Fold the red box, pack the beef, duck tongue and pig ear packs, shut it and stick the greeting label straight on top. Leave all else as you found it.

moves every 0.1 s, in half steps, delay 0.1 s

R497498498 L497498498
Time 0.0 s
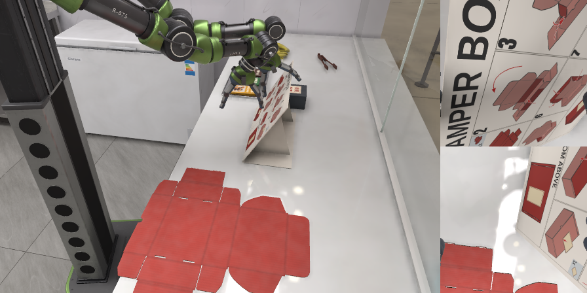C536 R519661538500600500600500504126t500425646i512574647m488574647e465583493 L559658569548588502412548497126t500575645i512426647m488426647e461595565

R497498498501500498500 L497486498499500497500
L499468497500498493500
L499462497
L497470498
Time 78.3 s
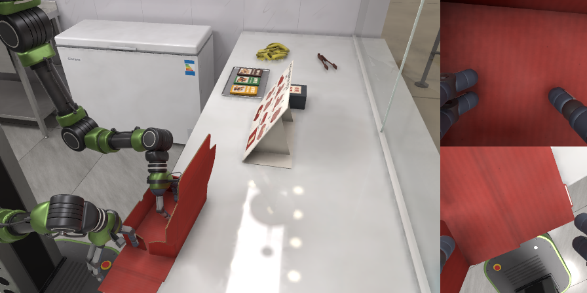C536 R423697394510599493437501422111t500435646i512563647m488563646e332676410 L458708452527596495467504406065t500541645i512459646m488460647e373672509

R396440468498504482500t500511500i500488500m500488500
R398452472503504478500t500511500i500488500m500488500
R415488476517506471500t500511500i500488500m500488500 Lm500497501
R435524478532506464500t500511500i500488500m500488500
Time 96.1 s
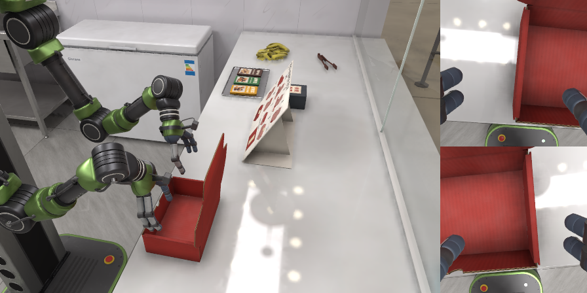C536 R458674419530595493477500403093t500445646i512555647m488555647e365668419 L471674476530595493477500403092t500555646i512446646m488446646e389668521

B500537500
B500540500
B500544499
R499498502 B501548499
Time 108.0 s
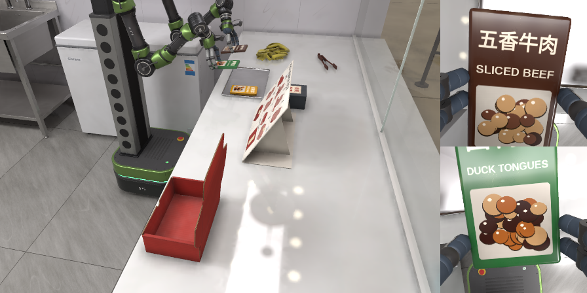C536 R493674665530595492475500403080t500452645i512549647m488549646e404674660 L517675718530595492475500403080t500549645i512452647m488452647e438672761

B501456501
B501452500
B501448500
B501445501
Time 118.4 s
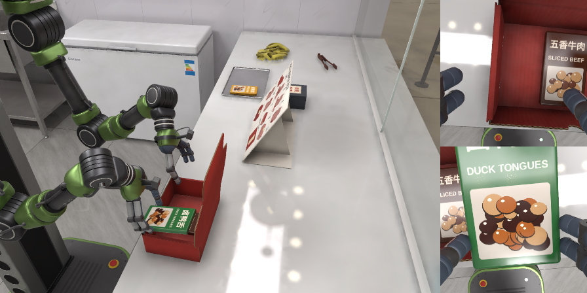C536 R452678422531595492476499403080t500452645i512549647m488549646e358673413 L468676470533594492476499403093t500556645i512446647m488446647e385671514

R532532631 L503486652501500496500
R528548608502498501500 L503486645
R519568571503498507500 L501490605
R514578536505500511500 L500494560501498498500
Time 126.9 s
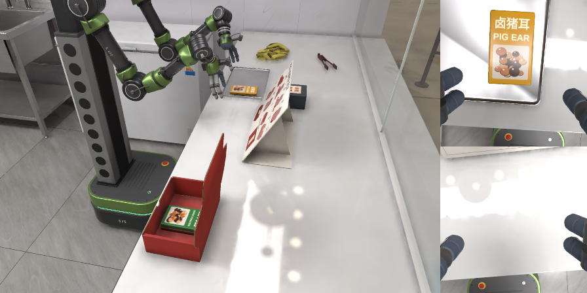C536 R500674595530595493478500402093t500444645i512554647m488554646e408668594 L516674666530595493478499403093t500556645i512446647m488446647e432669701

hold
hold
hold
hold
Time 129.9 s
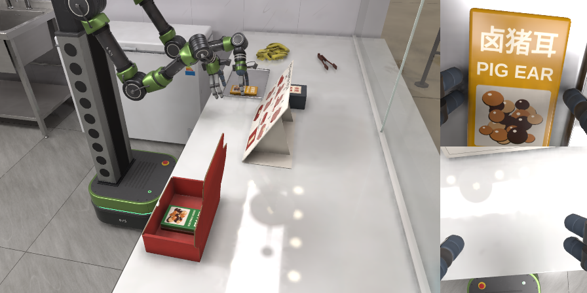C536 R500674595530595493478500402093t500444645i512554647m488554646e407668594 L529708663515599497482500402093t500556645i512446647m488446647e440665699

Lt500489500i500511500m500511500
Lt500493500i500504500m500504500
Lt500495500i500503500m500504500
Lt500491500i500506500m500506500
Lt500485499i500512500m500511500
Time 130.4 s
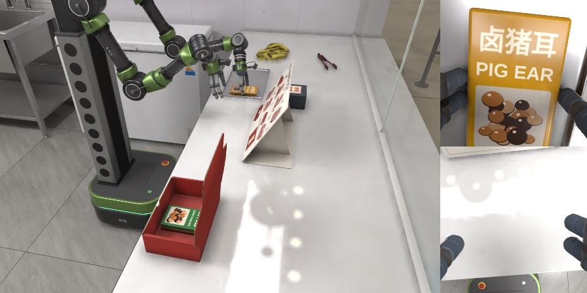C536 R500674595530595493478500402093t500444645i512554647m488554646e407668594 L529708663515599497482500402080t500548645i512451647m488450647e440664699

hold
Lt500483499i500516500m500514500
Li500516499m500515499
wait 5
R493498496 L498486499
R487498491 L498470499
R477498480 L494446498
R465498469 L486428495
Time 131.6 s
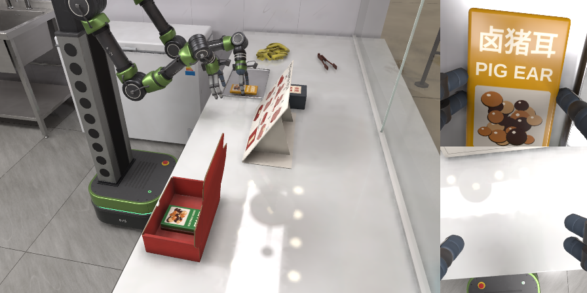C536 R498674594530595493478500402093t500444645i512554647m488554646e407669594 L529705663515599497482500402079t500548645i512451647m488451646e440664699

R455498460 L459416486499502494500
R448500452 L430412474497504491500
R444500447 L405412465497504486500
R442498446 L392412460497504486500
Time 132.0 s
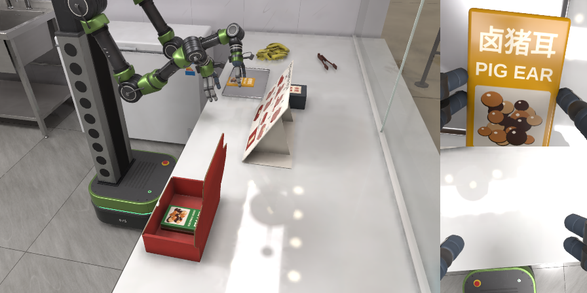C536 R491674587530595493478500402093t500444645i512554647m488554646e402670592 L521692659520598496481500402079t500548645i512451647m488451646e435667699

R444498450 L387414460497504486500
R453498456 L389416461497504486500
R462500467 L403428465496504488500
R472500476 L423444474497504491500
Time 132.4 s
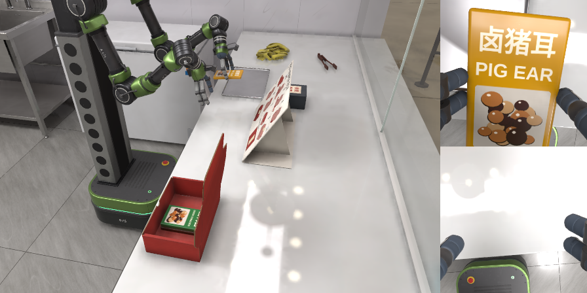C536 R484674579530595493478500402093t500444645i512554647m488554646e397672591 L505679653528596494479500402079t500548645i512451647m488451646e424671698

L452464485
hold
L489492498
hold
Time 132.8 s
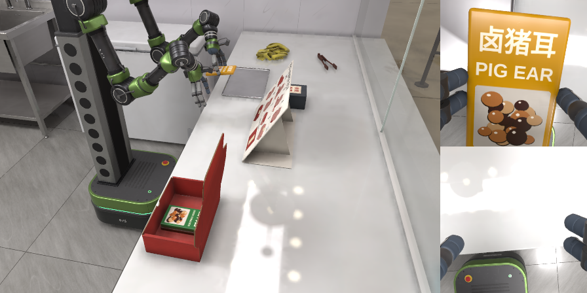C536 R482674578530595493478500402093t500444645i512554647m488554646e396672591 L499675651530595493477500403079t500548645i512451647m488451646e421672698

hold
R497498501
hold
B500497500
B500492500
R498500499500502500500 B500485500
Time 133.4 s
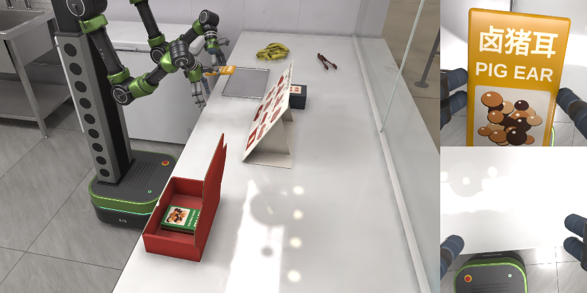C536 R482674577530595493478500402093t500444645i512554647m488554646e396672589 L499675650529595493477500403079t500548645i512451647m488451646e421672697

L498496496501500498500 B501479500
L496496495 B501473500
B501467500
B500462499
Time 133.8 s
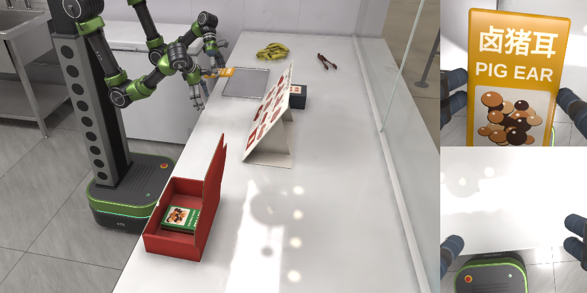C536 R480674568530595493477500403093t500444645i512554647m488554646e394672578 L497674641530595493477500403079t500548645i512451647m488451646e419672686

B501457499
B501452500
B501447500
B501443500
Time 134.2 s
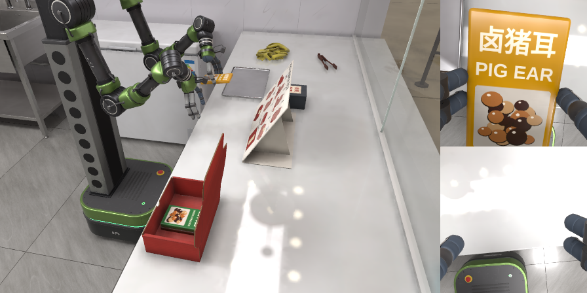C536 R476674549530595493477500403093t500444645i512554647m488554646e389672559 L493674622530595493477500403079t500548645i512451647m488451646e414672666

B501439499
B501436499
B501434499
B502431500
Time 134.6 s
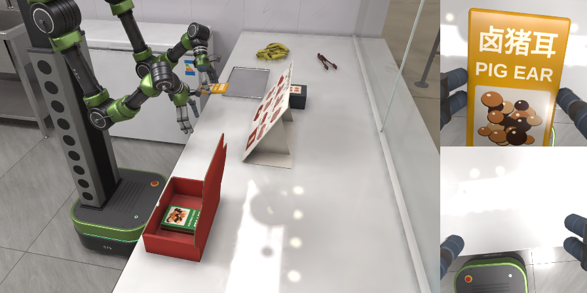C536 R470674522530595493477500403093t500444645i512554647m488554646e383672532 L487674595530595493477500403079t500548645i512451647m488451646e409672639

B502429500
B501428500
B501427499
B501426499
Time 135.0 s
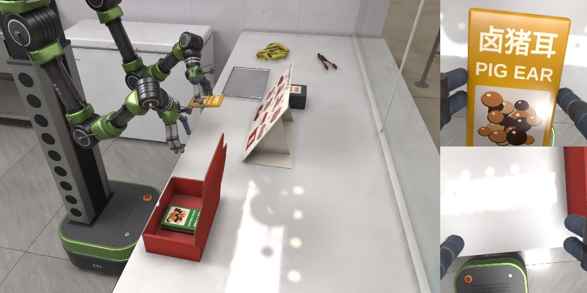C536 R464675492530595493477500403093t500444645i512554647m488554646e377672502 L481674565530595493477500403079t500548645i512451647m488451646e402672609

L497498501 B501426499
B501427500
B502429500
B502431499
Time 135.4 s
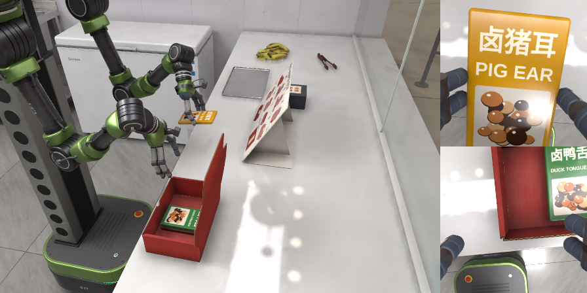C536 R456674461530595493477500403093t500444645i512554647m488554646e370672471 L474674534530595493477500403079t500548645i512451647m488451646e396672578

B501433499
B501435500
B501439500
B501442499
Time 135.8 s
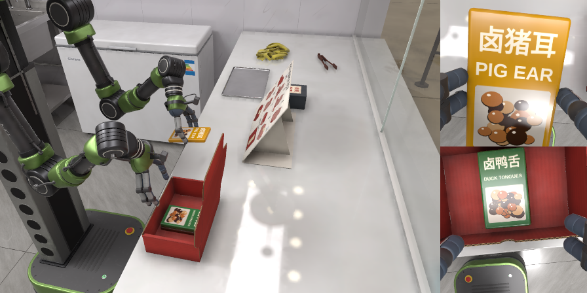C536 R450674433530595493476500403093t500444645i512554647m488554646e364672444 L468674506530595493477500403079t500548645i512451647m488451646e390672551

B501446499
B501451500
B501456500
B501461500
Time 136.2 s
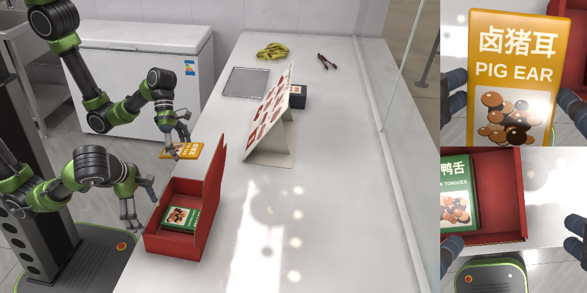C536 R445675410530595493476500403093t500444645i512554647m488554646e359672422 L463674483530595493477500403079t500548645i512451647m488451646e385672530

B501466500
B501472500
B500478500
B500484500
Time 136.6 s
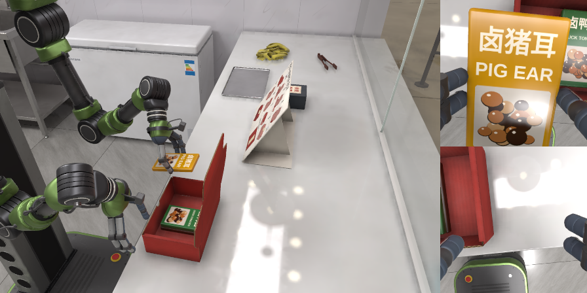C536 R443675397530595493476500403093t500444645i512554647m488554646e357672410 L460674470530595493477500403079t500548645i512451647m488451646e383672517

B500490500
hold
hold
hold
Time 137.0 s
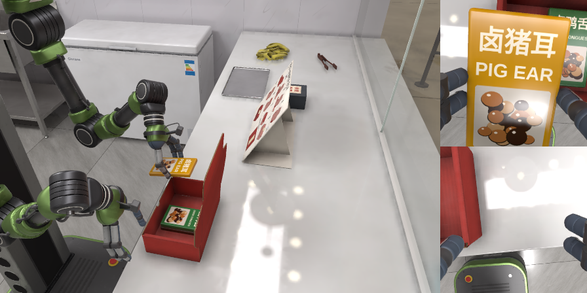C536 R442674394530595493476500403093t500444645i512554647m488554646e356672408 L459674466530595493477500403079t500548645i512451647m488451646e382672515

L502500487
R498498496499500497500 L506504466
R500498493 L515512435
R501498488499500494500 L523518412
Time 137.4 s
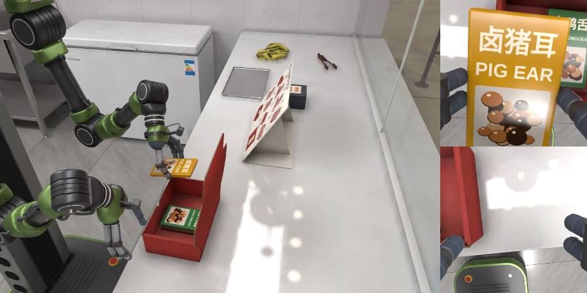C536 R442674394530595493476500403093t500444645i512554647m488554646e356672408 L460675464530595493477500403079t500548645i512451647m488451646e383671513

R503500485497498491500 L529522394
R505500482496498488500 L529526389498498499500
R505498479496498488500 L526538401
R506498477496498488500 L521554420499498502500
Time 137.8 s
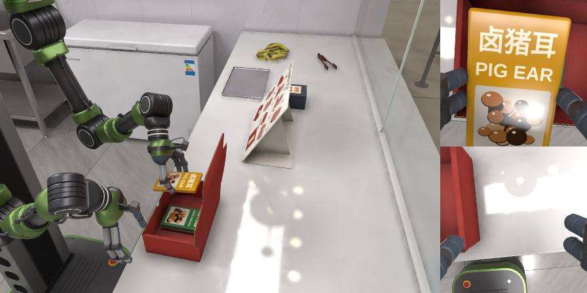C536 R443674391535593492477500403093t500444645i512554647m488554646e355672407 L465679448530595493477500403079t500548645i512451647m488451646e388668506

R504498483497498491500 L516576448502500508500
L516588472503500517500
L512588489504500519500
L509576497503500517500
